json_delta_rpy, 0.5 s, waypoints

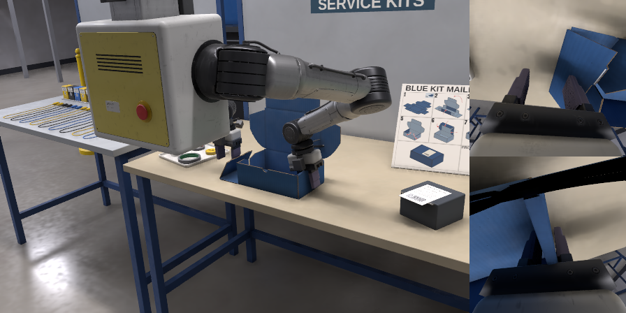R 481 -119 828, 0 -24 -97, 0 -97 24, 24. L 485 224 857, 0 0 -100, 0 -100 0, 60. Base. Camera -694 -838 1416, 71 62 -33, 64 -77 -7

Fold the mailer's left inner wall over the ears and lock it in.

{"right": {"position": {"x": -5.7, "y": -0.6, "z": -10.0}, "rotation": {"roll": -0.1, "pitch": 0.3, "yaw": 0.2}}, "left": {"position": {"x": -3.1, "y": 20.8, "z": -39.6}, "rotation": {"roll": 0.1, "pitch": 0.1, "yaw": 0.0}}}
